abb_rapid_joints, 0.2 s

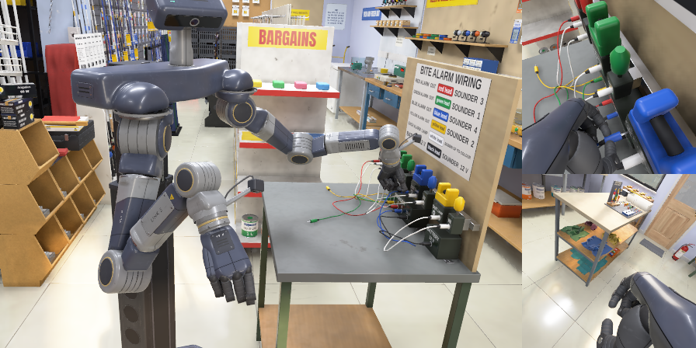R joints 67 28 -47 126 14 -105 43, 423 -343 184, 19 18 -97, 70 -71 0, 8, tips 17 30 106, 18 63 108, 7 44 74, -10 40 66, -21 39 60. L joints 53 61 -52 59 22 -90 120, 578 539 119, 51 -9 -86, 46 -81 36, 0, tips 18 -36 106, 19 -57 108, 7 -45 62, -10 -43 56, -22 -42 51. Torso joints 627. Base. Camera 722 -942 661, -40 85 -33, 90 44 5
T_ROB_R: MoveAbsJ [66.9,28.0,-47.4,126.2,13.9,-104.5,43.3], vmax, fine, tool0;
T_ROB_R: g_MoveTo 8.3;
T_ROB_R: Set_thumb [16.9,30.2,105.9];
T_ROB_R: Set_index [17.6,63.5,107.9];
T_ROB_R: Set_middle [6.6,43.5,73.6];
T_ROB_R: Set_ring [-9.8,40.3,65.7];
T_ROB_R: Set_little [-21.5,38.7,59.8];
T_ROB_L: MoveAbsJ [52.5,61.4,-51.8,58.8,21.8,-90.5,119.7], vmax, fine, tool0;
T_ROB_L: g_MoveTo 0.0;
T_ROB_L: Set_thumb [18.4,-35.7,106.0];
T_ROB_L: Set_index [18.7,-56.6,108.0];
T_ROB_L: Set_middle [6.6,-44.9,62.4];
T_ROB_L: Set_ring [-10.0,-43.2,56.0];
T_ROB_L: Set_little [-22.3,-41.6,50.6];
Set_torso [627.3];
Set_base [0.0,0.0,0.0];

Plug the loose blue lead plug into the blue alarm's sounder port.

T_ROB_R: MoveAbsJ [66.9,28.0,-47.5,126.1,13.9,-104.5,43.3], vmax, fine, tool0;
T_ROB_R: g_MoveTo 8.4;
T_ROB_R: Set_thumb [16.8,30.5,105.8];
T_ROB_R: Set_index [17.5,63.2,107.8];
T_ROB_R: Set_middle [6.6,43.3,73.4];
T_ROB_R: Set_ring [-9.8,40.2,65.7];
T_ROB_R: Set_little [-20.8,38.8,59.1];
T_ROB_L: MoveAbsJ [50.7,62.9,-51.0,55.0,22.1,-89.8,120.0], vmax, fine, tool0;
T_ROB_L: Set_thumb [19.2,-44.7,101.1];
T_ROB_L: Set_index [20.3,-48.4,102.9];
T_ROB_L: Set_ring [-10.0,-43.3,55.9];
T_ROB_L: Set_little [-22.0,-41.6,50.5];
